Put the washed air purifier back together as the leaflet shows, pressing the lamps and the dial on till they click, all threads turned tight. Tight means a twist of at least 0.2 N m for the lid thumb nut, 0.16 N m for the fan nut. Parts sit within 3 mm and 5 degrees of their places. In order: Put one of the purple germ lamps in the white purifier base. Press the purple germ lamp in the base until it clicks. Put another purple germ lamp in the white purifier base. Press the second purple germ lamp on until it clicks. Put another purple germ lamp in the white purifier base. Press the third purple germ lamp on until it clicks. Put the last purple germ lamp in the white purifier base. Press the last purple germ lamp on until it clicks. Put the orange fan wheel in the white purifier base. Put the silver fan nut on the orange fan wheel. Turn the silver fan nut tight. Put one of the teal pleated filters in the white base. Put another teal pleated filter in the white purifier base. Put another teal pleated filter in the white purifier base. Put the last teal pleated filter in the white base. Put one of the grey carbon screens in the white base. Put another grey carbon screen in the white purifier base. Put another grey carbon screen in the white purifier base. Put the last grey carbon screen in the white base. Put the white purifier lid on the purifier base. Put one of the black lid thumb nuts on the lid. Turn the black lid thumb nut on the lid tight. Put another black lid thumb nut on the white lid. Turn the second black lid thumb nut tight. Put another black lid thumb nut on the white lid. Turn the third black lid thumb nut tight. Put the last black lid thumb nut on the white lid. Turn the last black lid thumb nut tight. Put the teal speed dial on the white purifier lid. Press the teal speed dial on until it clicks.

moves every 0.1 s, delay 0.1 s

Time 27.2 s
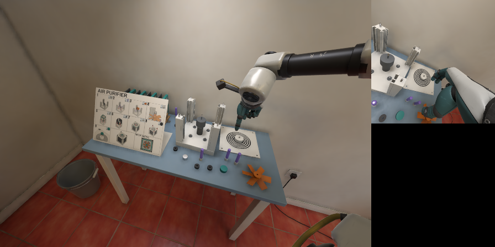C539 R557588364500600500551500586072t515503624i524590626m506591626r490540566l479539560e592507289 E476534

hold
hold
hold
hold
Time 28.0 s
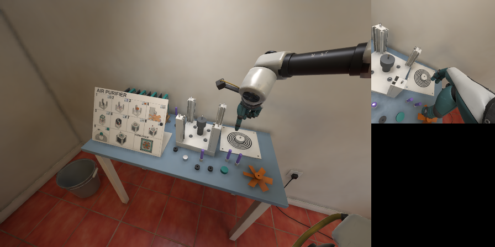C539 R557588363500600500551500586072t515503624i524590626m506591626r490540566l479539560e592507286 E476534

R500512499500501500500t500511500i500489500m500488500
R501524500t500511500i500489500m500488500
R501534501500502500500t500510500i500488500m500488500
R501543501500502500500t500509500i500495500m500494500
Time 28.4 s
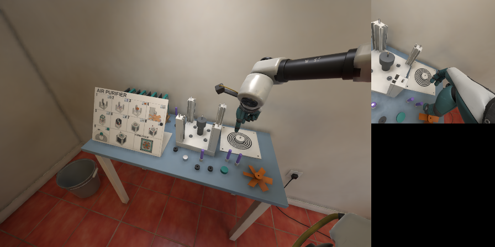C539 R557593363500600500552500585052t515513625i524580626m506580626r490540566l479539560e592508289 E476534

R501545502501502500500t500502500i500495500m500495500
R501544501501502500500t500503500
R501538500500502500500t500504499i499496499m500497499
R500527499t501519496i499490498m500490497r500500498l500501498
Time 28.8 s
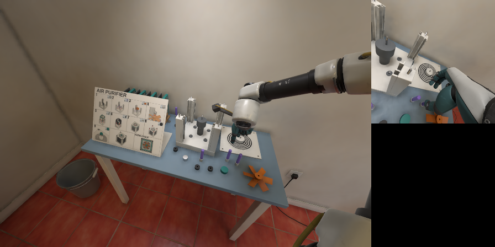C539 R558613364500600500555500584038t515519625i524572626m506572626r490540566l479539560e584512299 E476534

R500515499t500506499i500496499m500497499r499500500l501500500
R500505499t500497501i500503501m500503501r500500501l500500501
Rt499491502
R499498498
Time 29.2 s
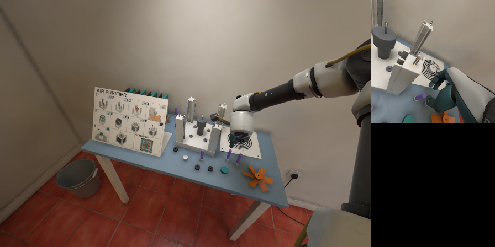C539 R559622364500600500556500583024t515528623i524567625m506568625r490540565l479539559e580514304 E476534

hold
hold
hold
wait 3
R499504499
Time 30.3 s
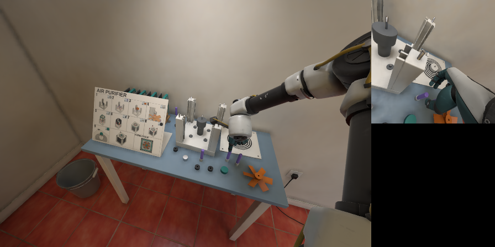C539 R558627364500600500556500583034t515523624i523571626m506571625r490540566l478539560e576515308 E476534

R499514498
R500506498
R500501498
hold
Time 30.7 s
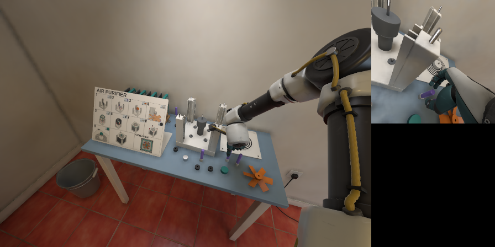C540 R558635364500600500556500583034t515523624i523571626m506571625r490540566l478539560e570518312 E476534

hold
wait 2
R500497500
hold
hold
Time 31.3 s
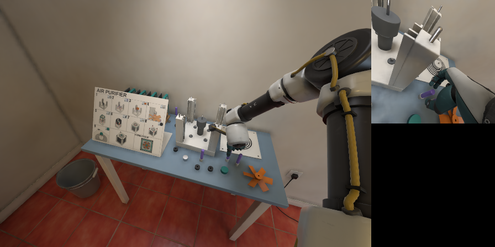C539 R558635364500600500556500583034t515523624i523571626m506571625r490540566l478539560e570518312 E476534

hold
Rt500506500i500494500m500495500
hold
Rt500506500i500494500m500494500
Rt500505500i500494500m500495500
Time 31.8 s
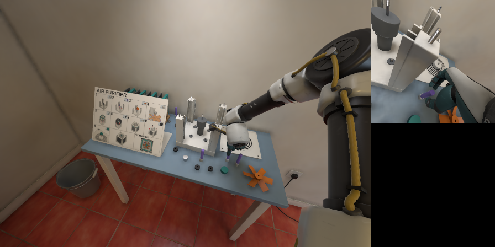C539 R558634364500600500556500583025t515527624i523567626m506568626r490540566l478539560e570518312 E476534

Rt500504500i500494500m500495500
Rt500504500i500494500m500494500
Rt500504500i500494500m500494500
Rt500505500i500494500m500494500
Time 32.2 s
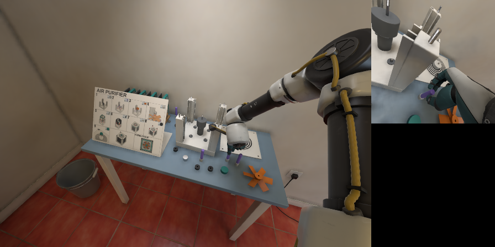C539 R558634364500600500556500583014t515532625i523560626m506561626r490540566l478539560e570518312 E476534

Rt500501500m500494500
Rt500502499i500497499m500499499
Rt501507498i499496498m500498498r500500499l501500499
Rt501513496i499495498m500497498r500500497l501500497
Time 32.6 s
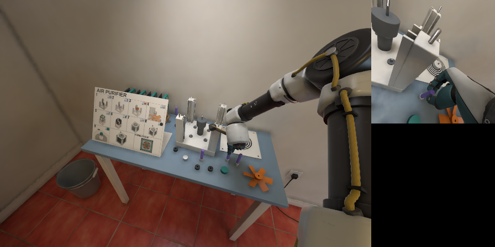C539 R558634364500600500556500583009t515532625i524556626m506556626r490540566l478539560e570518312 E476534

Rt501515496i499494498m500495498
Rt501513496i499493498r500500497l501500497
Rm500494497r500500497l501500497
Ri498492497r500500497
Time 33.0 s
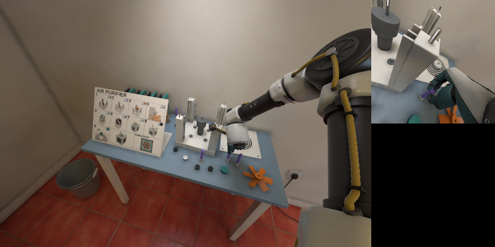C539 R558634364500600500556500583006t515535624i524556626m506557626r490540563l479539557e570518312 E476534

Rr500500497l500500498
Rt502512496r500500497l500500498
hold
Rr500501498l500501498
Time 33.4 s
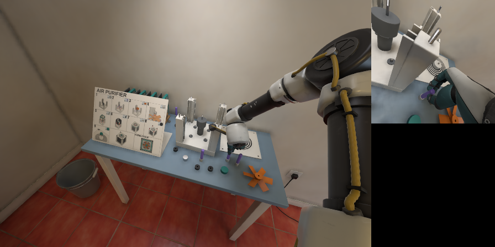C539 R558634364500600500556500583006t515535624i524556626m506557625r491540559l479539554e570518312 E476534

hold
hold
R500495499r499501499l500501499
R500488499
R501477500500502500500
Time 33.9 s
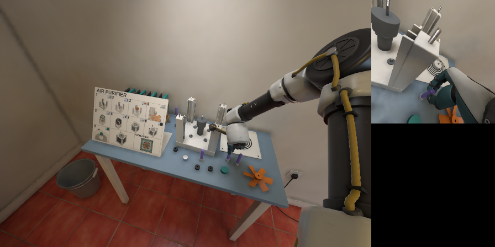C539 R559634364500600500556500583006t515535624i524556626m506557625r490541557l479540552e571518312 E476534

R504464503500505500500r500501499l500501499
R507454507500508500500
R510450511500510500500
R512449513500511500500
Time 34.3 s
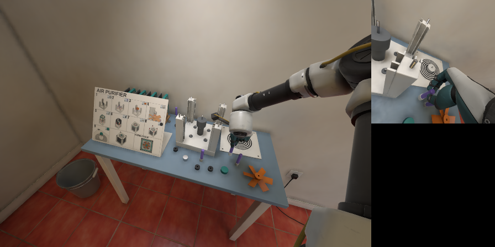C539 R560620366500600500561500579006t515535624i524556626m506557625r490542556l478542551e579514304 E476534

R513449513500512499500
R513449513500512499500
R511452512500511500500
R509461509500509500500
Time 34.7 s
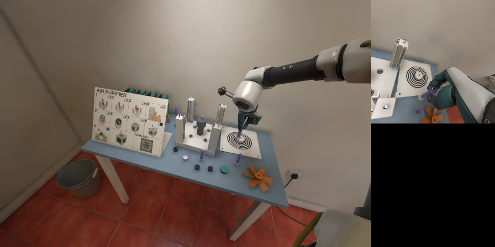C539 R566599372500600500574500567006t515535624i524556626m506557625r490542556l478542551e583508297 E476534

R506474506500506500500
R503486503500504500500t503512496r500501500
R501493501
hold
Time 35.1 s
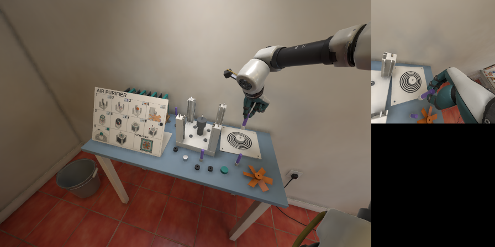C539 R569587376500600500580500559006t515535624i524556626m506557625r490542556l478542551e581505296 E476534

hold
hold
hold
R499499498
hold
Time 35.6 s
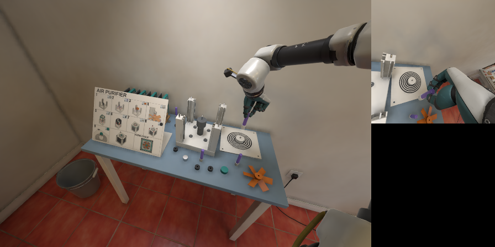C539 R569587376500600500581500559006t516535624i524556626m506556625r490543556l478542551e581505296 E476534

hold
hold
B501498504
B506493516
B513485532
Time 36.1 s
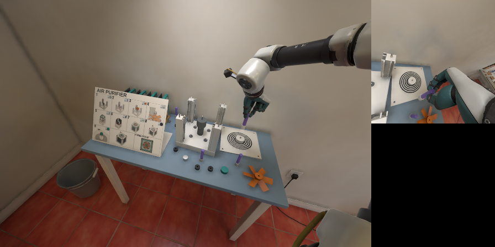C539 R569587376500600500581500559006t516535624i524556626m506556625r490543556l478542551e582505296 E476534

B520478548
B524474559
Rm499496498 B527472565
B527472564
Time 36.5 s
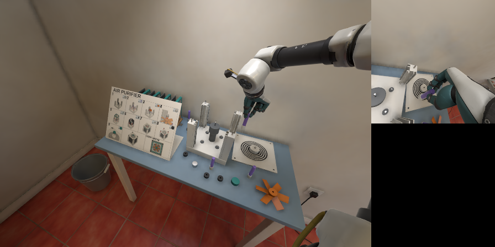C539 R569588376500600500581500559006t516535624i524556626m506556625r490543556l478542551e581506297 E476534

B525473560
B520478551
Rt502510497m500497499 B515483538
R499497495501500500500t502508498i498493498 B508491521
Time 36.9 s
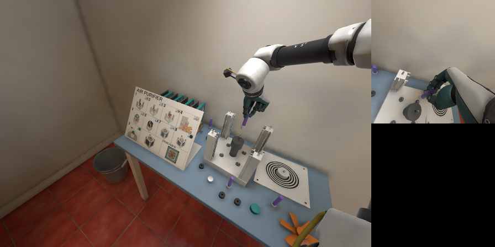C540 R569588375500600499581500559006t516535624i524556626m506556625r490543556l478542551e581505294 E476534

hold
R499496496l500500501
Rm501498499
hold
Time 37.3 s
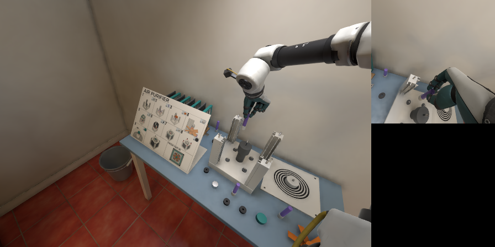C540 R569587375500600500581500559007t516534624i524556626m506556625r490543556l478542551e582505294 E476534

hold
hold
hold
hold
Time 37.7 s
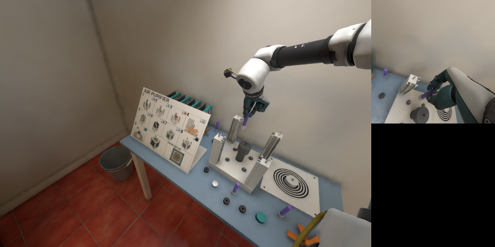C540 R569588376500600500581500559007t516534624i524556626m507556625r490543556l478542551e581505295 E476534

R499503497
R500510497500501500500
R501521496
R501529496500501500500
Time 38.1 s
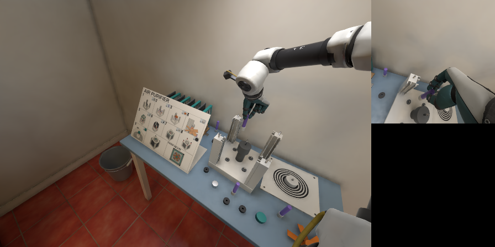C539 R569590375500600500581500559007t516534624i524556626m507556625r490543556l478542551e581506296 E476534

R501537497
R501541498
R500539498501499500500
R500533499t501510497i498493497
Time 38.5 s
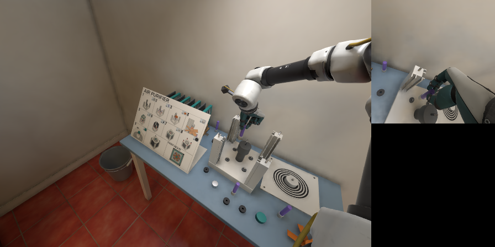C539 R570606374500600500581500558007t516534624i524556626m507556625r490543556l478542551e580511302 E476534

R500522499t501511497
R500512499500500500500
R499504498l501500500
R499500498i498492497m499497499
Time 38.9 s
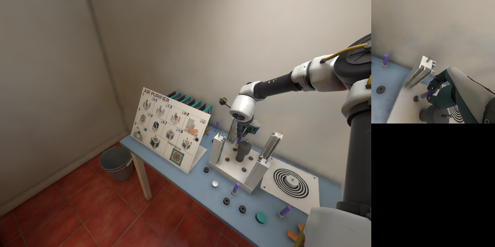C540 R570617374500600500581500559007t515535624i524556626m507557625r490543556l478542551e577515307 E476534

hold
Rm500496499
hold
hold
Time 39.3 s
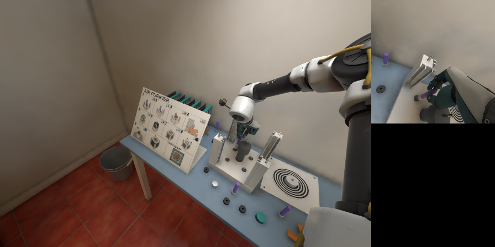C539 R570618374500600500581500559006t515535624i524556626m506557625r490543556l478542551e577515307 E476534

hold
R499497499
hold
Rt502512496
hold
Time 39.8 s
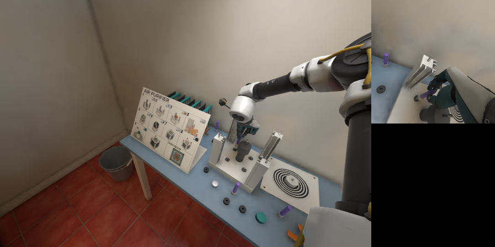C539 R570617374500600500581500559007t515535624i524556626m507557626r490543556l478542551e577515307 E476534

Ri498491497
Rm499496498
hold
hold
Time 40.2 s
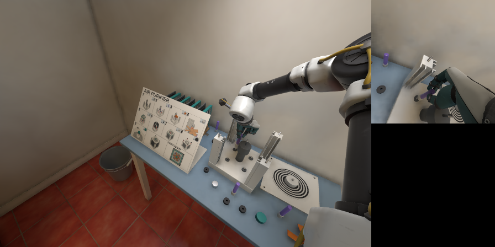C539 R570617374500600500581500559006t515535624i524556626m506557626r490543556l478542551e577515307 E476534

hold
R499499499501500499500
R498500498502500498500
R497501497502500498500
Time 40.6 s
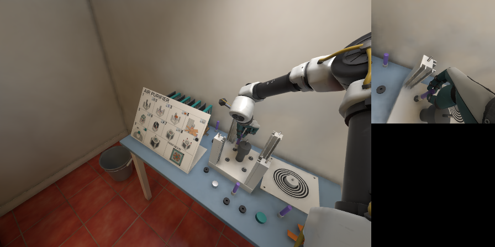C539 R570617375500600501581499559006t515535624i524556626m506556625r490543556l478542551e576515307 E476534

R498502497502500498500
R499503498
R499503498501500499500
R499503499
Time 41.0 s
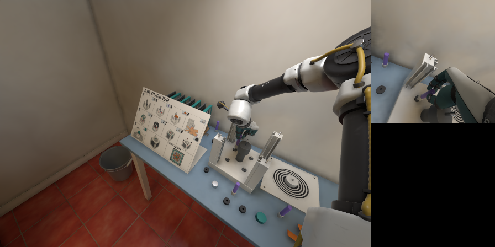C539 R569619374503600503581496559006t515535624i524556626m506556625r490543556l478542551e574515308 E476534

R499503499
R500503499
R500503498
R500503498
